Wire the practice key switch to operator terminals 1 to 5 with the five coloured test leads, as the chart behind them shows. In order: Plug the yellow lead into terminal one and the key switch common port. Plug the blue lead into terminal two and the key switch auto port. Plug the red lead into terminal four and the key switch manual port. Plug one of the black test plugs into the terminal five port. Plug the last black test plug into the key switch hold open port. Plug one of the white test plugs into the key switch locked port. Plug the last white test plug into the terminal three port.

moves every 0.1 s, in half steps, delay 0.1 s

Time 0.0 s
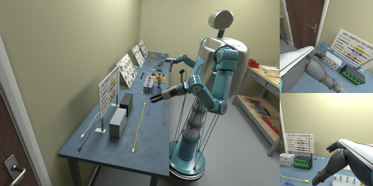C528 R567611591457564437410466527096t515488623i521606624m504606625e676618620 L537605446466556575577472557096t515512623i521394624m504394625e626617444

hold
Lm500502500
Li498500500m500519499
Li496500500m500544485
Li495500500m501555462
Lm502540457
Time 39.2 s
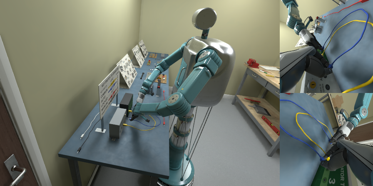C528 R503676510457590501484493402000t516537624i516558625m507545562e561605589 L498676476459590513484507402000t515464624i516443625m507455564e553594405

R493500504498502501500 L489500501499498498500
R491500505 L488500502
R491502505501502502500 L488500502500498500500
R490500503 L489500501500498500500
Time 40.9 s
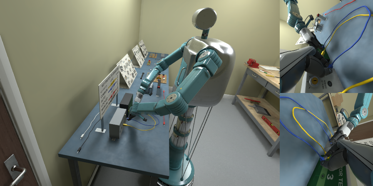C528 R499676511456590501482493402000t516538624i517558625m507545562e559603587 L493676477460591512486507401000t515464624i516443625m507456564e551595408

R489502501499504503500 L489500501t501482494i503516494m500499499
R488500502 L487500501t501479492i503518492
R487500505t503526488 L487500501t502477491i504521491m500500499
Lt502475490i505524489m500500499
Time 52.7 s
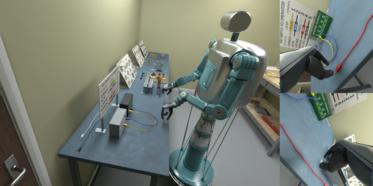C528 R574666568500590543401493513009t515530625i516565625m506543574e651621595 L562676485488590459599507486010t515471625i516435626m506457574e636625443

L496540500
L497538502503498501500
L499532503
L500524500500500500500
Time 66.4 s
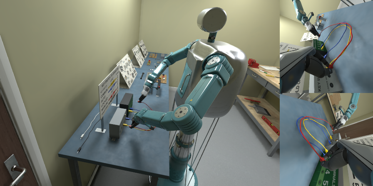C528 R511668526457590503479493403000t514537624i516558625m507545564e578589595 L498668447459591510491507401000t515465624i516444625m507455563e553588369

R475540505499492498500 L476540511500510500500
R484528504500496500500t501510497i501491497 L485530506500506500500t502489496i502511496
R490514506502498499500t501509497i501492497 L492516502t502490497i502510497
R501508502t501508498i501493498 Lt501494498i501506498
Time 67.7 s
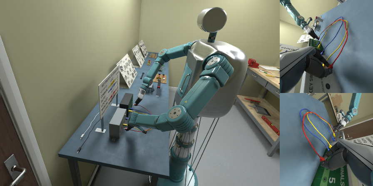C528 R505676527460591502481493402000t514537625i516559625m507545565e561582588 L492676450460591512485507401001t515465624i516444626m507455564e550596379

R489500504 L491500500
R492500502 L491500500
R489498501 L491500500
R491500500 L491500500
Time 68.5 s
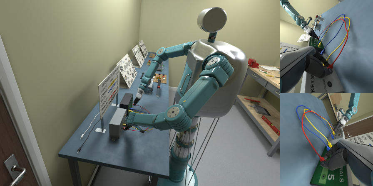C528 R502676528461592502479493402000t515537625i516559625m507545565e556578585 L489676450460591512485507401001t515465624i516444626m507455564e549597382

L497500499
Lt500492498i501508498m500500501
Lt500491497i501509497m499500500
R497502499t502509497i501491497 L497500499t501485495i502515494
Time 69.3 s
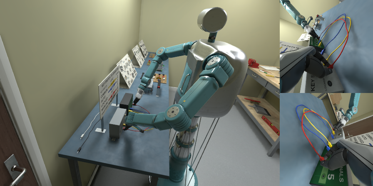C528 R501676528461592503478493403000t516537624i516558625m507545564e555578584 L488676450461591512486507401000t515464624i518445625m506455564e548597382

R486500503t502519492i504481492 L488500502
Rt502522491i504478491 L488500502
Rt502524490i503476489
R496500500t502526488i503473486
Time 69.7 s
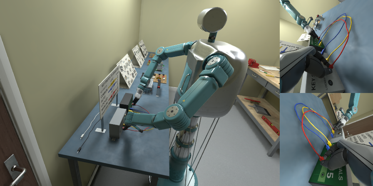C528 R500676529461592503478493403000t516538624i517558625m507545563e554577583 L487676450462592512485507401000t515464624i517445625m506455563e548597383

Ri505473487
hold
Rt504530485i506470484 L492500502t504468485i505530483
R489500504t505535481i508465480 L488500502498498501500t505463480i506535478
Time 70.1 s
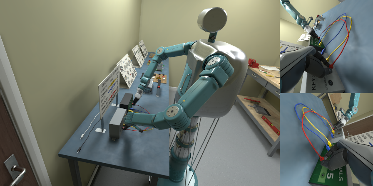C528 R500676529461592503478493403000t515538624i516558625m507545563e553577583 L487676450462592512485507401000t515464624i517445625m506455563e548597383

R483500507t505536480i508464478 L483500503498496501500t505462480i507536478m500500499
R481500506 L482500501501494502500i507536477
R480502509501500502500 L481500499501494502500
R480502509 L479502500
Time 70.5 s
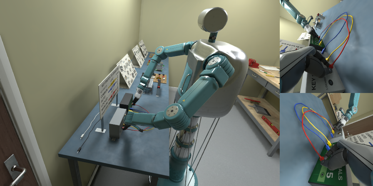C528 R499676529461592502479493403000t516539624i516558625m507545563e552575581 L487676450462592511488507401000t515464624i517445625m506455563e547597384

R480502509 L478502498
R480502509 L478500498
R480500509
R486500508500500500500 L478498498
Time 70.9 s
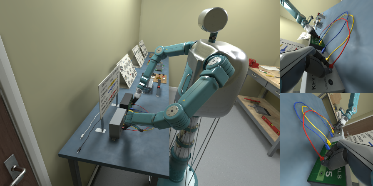C528 R498676529461592502479493402000t516539624i516558625m507545563e550575580 L486676450462592511488507401000t516464624i517445625m506455563e547597384

R483500507
R481500506 L484498500
R480500504 L482498501
R480502504 L480500502
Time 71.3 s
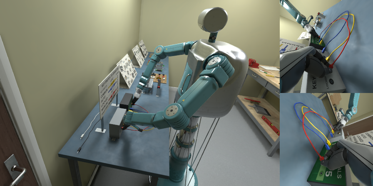C528 R498676529461592501480493402000t516539624i516558625m507545563e549574579 L486676451462592511489507401000t515464624i517445625m506455563e547597385

L480502502
R481502506 L479502500
L478500498
hold
hold
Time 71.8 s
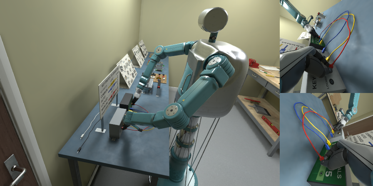C528 R498676529461592501480493402000t517539624i516558625m507545563e549574578 L485676451462592511488507401000t516464624i517445625m506455563e546597385

R485502506t501519492i503480491 L484500500t502480492i503520491
R489502504t499500500i500499500 L490500499t499500500i500501500
R492502502t500499500i500501500e514512513 L493502499t500501500i500499500
R496502500t500499500i500502500 L497502502t500502500i500499500
Rt500499500i500501500 Li500499499
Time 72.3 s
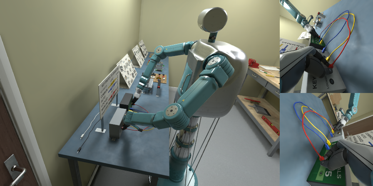C528 R498676529461592502479493402000t517537624i516559625m507545563e550574580 L485676451461592511489507401001t516465624i517443626m506455563e547597385

Rt500498500i500502500 L503500501t500502500i500498500
R503494498t500493500i500505500m500499504 L503494498t500505500i499493500m500501504
R506488499t499493500i499505500 L506486499t499505500
R511476499t499495500i499503500m500498505 L510476497t499503500m500502505
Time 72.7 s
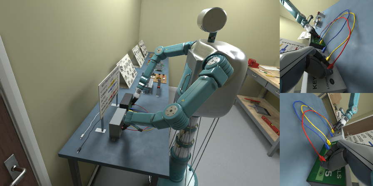C528 R498676529461592502479493402005t516534624i516562625m507544564e551575581 L485675451461592511489507401005t516468624i517440626m506456564e547597384

R515468498i499500500m500500506 L517468497i499499500m500500506
R522460499 L521460493t500499500i499500500
R529460498m500501504 L526458493m500500503
R529464498500502500500 L530460492500490500500m500500502
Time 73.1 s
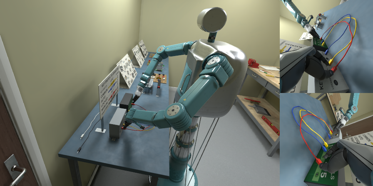C528 R501670529461592502479493402010t516529624i515565625m507543571e557575588 L488669450461591511489507401010t515471624i515436626m506457571e547592378

R528470496500506500500m499500502 L532462491499480498500m500500502
R528466501500508500500 L527458487501472497500m500500502
R529460507501510502500 L519456480503468498500m500499502
R524454519499512503500m500500501 L500458470502464499500
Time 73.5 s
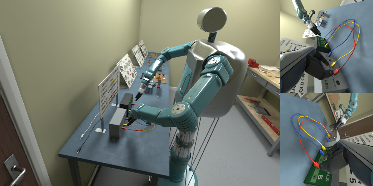C528 R507662529461592504476494403010t516529624i515565625m506543573e569580596 L494661448461592505501506400009t515470624i515436626m506457573e550586370

R519454531499514503500 L478464460502462499500
R509456541500514500500 L459468452502462499500
R501460547500514500500 L449470448501462497500e508492489
R494462551501512502500 L446472448499462498500e502492492
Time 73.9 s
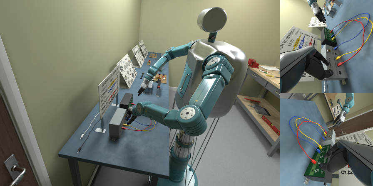C528 R511653535460591508467493406010t516529624i515565625m506543574e579578602 L491653440461592497527508404009t515470624i515436626m506456574e556586365

R494462551501512502500 L446470448500462500500
R494462551500512500500 L448470447500462500500
R495464553500512500500 L445470446500462500500
R492464552501510502500 L445472446500464500500
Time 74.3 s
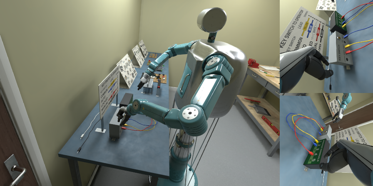C528 R510645545460591512458493409010t516529624i515565625m506543574e585572607 L480647428464592487552508415009t515470624i515436626m506456574e557584363

R492464552501510502500 L445472446500464500500
R494464551500512500500 L446470448500462500500
R495464553500512500500 L446470448502462499500
R494464551501512502500 L445472446502464499500
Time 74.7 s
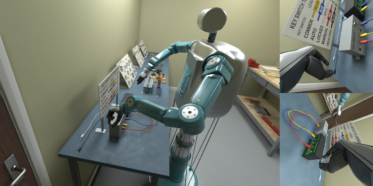C528 R508637556461591515451493413010t516529624i515565625m506543574e590565610 L469641417470593478573508432009t515470624i515436626m506456574e555584365

R492466548501510502500 L445472446500464500500
R494470542500510500500 L446470448499464498500
R495472540500510500500 L446470448499462498500
R495476537501508502500 L449472448500464500500
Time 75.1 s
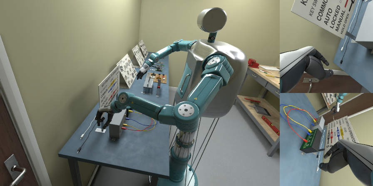C528 R507630566461590518445493417010t516529624i515565625m506543574e595561612 L458635405477593472588507453009t515470624i515436626m506456574e550583368

R497478531501506502500 L453476453500468500500
R498482526500506500500 L460478461500474500500
R497484520500504500500 L466482468498478501500
R496488518500504500500 L475486475498482501500
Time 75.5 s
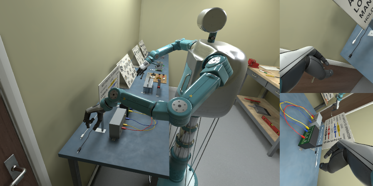C528 R507625573462590520441493420010t516529624i515565625m506543574e598558613 L448629395485594468596507475009t515470624i515436626m506456574e544582373

R498490513 L481490483500488500500
R499494507500502500500 L490494490500494500500
hold
hold
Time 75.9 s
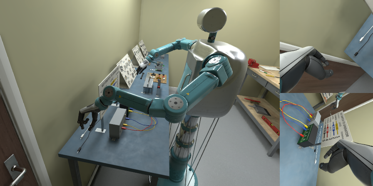C528 R506623576462590521439493421010t516529624i515565625m506543574e599558613 L444627391488594467598507484009t515470624i515436626m506456574e541581376

hold
B502496500
B509486500
B518474500
B524467500
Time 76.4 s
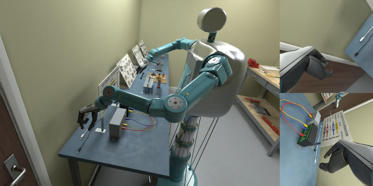C528 R506623577462590522439493421010t516529624i515565625m506543574e598558616 L444627393488594467598507484009t515470624i515436626m506456574e540581379

B523467500
B517476500
hold
hold
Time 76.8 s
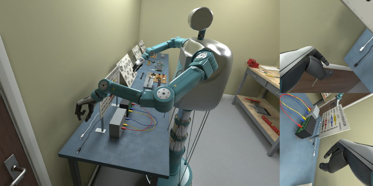C528 R497624594463590521439493421010t516529624i515565625m506543574e590558630 L435627409488593466598506484009t515470624i515436626m506456574e532581393

hold
hold
hold
hold
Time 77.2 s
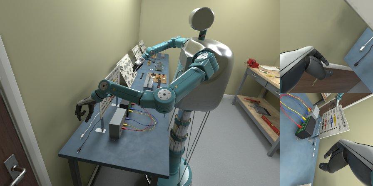C528 R497623592462590521439493421010t516529624i515565625m506543574e590558630 L436627407488594467598507484009t515470624i515436626m506456574e532581392

hold
L501500497
hold
hold
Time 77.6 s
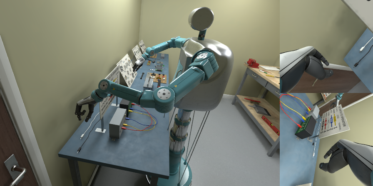C528 R497623592462590521439493421010t516529624i515565625m506543574e590558630 L435627407488593467598507484009t515470624i515436626m506456574e532581393

hold
R500504500 L502504499
R500514500e502520499 L500516500e502526503
R500530500e503540501 L500530500e502548508
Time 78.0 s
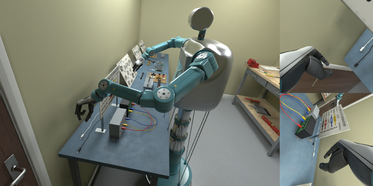C528 R497623592462590521439493421010t516529624i515565625m506543574e590558630 L435627408488593466598507484009t515470624i515436626m506456574e532581393

R500544500e503552501 L500546500e502562508
R500552500e500554500 L498552501e502562508
R500556500e500554500 L500556500e500562509
R500546500e500548500 L500546500e500554504
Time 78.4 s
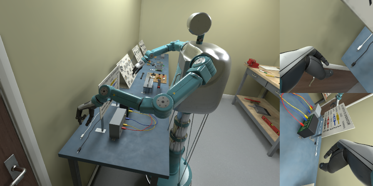C528 R497632592462590521439493421010t516529624i515565625m506543574e591567630 L435636408488594467598507484009t515470624i515436626m506456574e533593394

R500540500e500544500 L500540500e499550503
R500538500e500542500 L500538500e498548501
R500540500e498542501 L500542500e499550503
R500540500e498542501 L500542500e499550503
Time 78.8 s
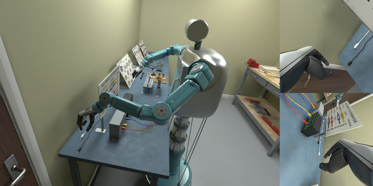C528 R497641592462590521439493421010t516529624i515565625m506543574e591577630 L435645408488594467598507484009t515470624i515436626m506456574e533604395

R500540500e498542501 L500540500e499550503
R500538500e498540501 L500536500e498548501
R500540500e498542501 L500540500e498550501
R500540500e501544502 L500542500e498552501
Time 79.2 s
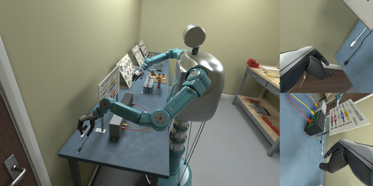C528 R497650592462590521439493421010t516529624i515565625m506543574e591585630 L435654408488594467598507484009t515470624i515436626m506456574e533614395

R500536500e501542502 L500536500e498554501
R500526500e502536503 L500524500e497548502
Re503520501 L500512500e497532504
hold
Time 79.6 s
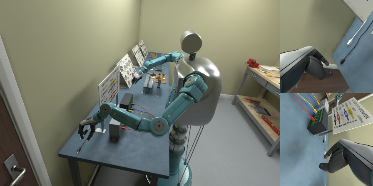C528 R497657592462590521439493421010t516529624i515565625m506543574e591594630 L435661408488593466598507484009t515470624i515436626m506456574e532625395

R500500500
hold
hold
L500502500
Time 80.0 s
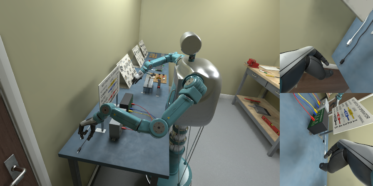C528 R497657592462590521439493421010t516529624i515565625m506543574e591594630 L435661408488593466598507484009t515470624i515436626m506456574e532626396

L494502501
L475506505
L457516510
L445532512
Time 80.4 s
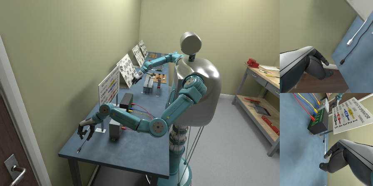C528 R497657592462590521439493421010t516529624i515565625m506543574e591595630 L433662408488594467598506484009t515470624i515436626m506456574e531626398

L449546510
L465552508501500502500
L484550504
L494542501
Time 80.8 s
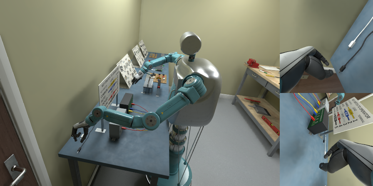C528 R497657592462590521439493421010t516529624i515565625m506543574e591595630 L424670410489594467599506484009t515470624i515436626m506456574e524624408

L499528498
L500514500
hold
hold
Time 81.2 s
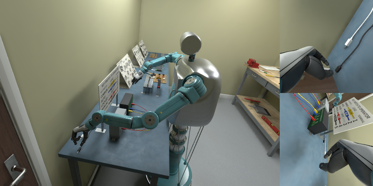C528 R497657592462590521439493421010t516529624i515565625m506543574e591595630 L423676410488594467598507484009t515470624i515436626m506456574e523625410

L500516500502500499500
L499530503
L499538503
L499538503
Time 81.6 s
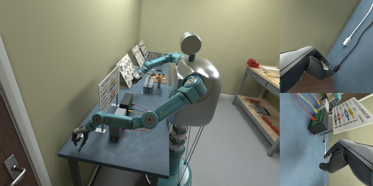C528 R497657592462590521439493421010t516529624i515565625m506543574e591595630 L423679410488594468598507484009t515470624i515436626m506456574e523626411

L501532502
L500522500
L500512500
hold
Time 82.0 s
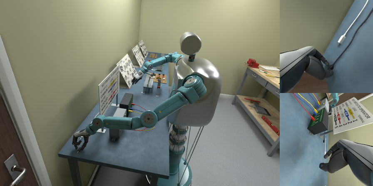C528 R497657592462590521439493421010t516529624i515565625m506543574e591595630 L423686411488594468598507484009t515470624i515436626m506456574e522626414

hold
Lt500496500i500506500
hold
Li501506500
Lt501496500i501506500
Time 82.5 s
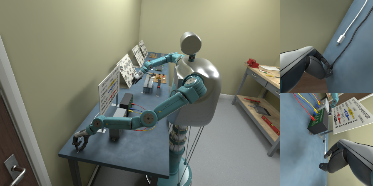C528 R497657592462590521439493421010t516529624i515565625m506543574e591595630 L423686411488594468598507484005t514468624i515440626m506456574e522626415

Lt501496500i501506500
Lt501498500i500503499
Lt501496499i501506498m500500499
Lt502491497i502510496m500500497
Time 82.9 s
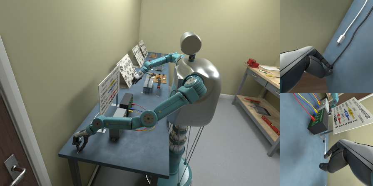C528 R497657592462590521439493421010t516529624i515565625m506543574e591595630 L423686411488594468598507484001t514466625i516444626m506456574e522626415

Lt502487496i502514495
Lt502487496i502513495m500500497
Lt502486496i502513495m500500497
Lt502487496m500500497
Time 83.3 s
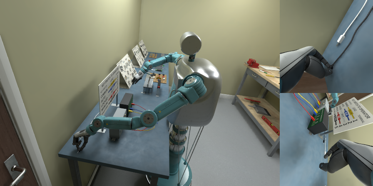C528 R497657592462590521439493421010t516529624i515565625m506543574e591595630 L423686411488594468598507484000t514466624i516445626m506456571e522626414

Lm500500497
hold
Lm500500497
L500498500
L500480496502504503500m500500497
L500456491501508506500t502488496i502511496m500500497
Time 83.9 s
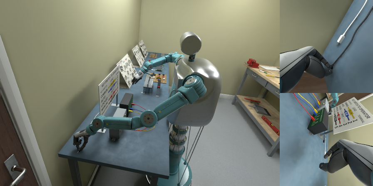C528 R497657592462590521439493421010t516529624i515565625m506543574e591595630 L423686411488594468598507484000t514466624i516445626m506456566e522626414

L503426485503512510500t502492498i501507498
L504404482504514511500t502494498i501506498m500499499
L504386479505518513500t501493498i501507498m500500501
L504374477506520515500t501492498i501509497
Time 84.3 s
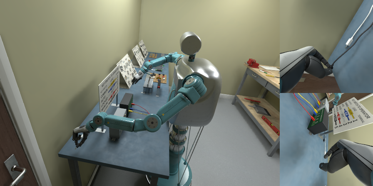C528 R497657592462590521439493421010t516529624i515565625m506543574e591595630 L423672408480593470596513477001t515466624i516444626m506455563e527626405

L504368477506520515500t501490497i502510496m500500499
L503366476507520517500t502489497i502511496
L503366476507522517500t502487496i502512496
L505368476506522515500t502486495i502513495
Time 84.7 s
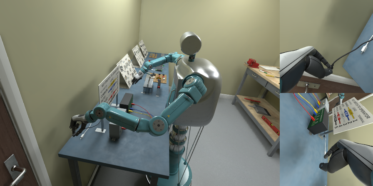C528 R497657592462590521439493421010t516529624i515565625m506543574e591595630 L423646404466591478590525464001t515466624i516445626m506455563e530620393

L504370477506520515500t502486496
L504374477506520515500t502489497i502511496
L502384478505518513500t501490497i501510496
L503394480507516512500t501494498i501506498
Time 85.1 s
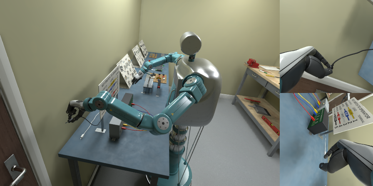C528 R497657592462590521439493421010t516529624i515565625m506543574e591595630 L424619400453588487580536453001t515466624i516445626m506455563e531611386

L502404483506514510500m500500501
L503412485504514511500m500500502
L502422487503512510500
L502428487503512510500
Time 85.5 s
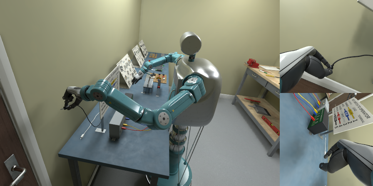C528 R497657592462590521439493421010t516529624i515565625m506543574e591595630 L424598396445584496571544446001t515466624i516445626m506455564e528602385

L500434488504510507500
L500440488504508507500
L501446490502508508500
L502450492501508506500
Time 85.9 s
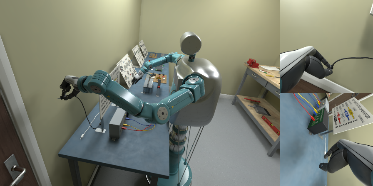C528 R497657592462590521439493421010t516529624i515565625m506543574e591595630 L424584394441580503564550442001t515466624i516445626m506455565e525595387

L503454494501508506500
L505456493501508506500
L512458493502508508500
L519460494503508505500
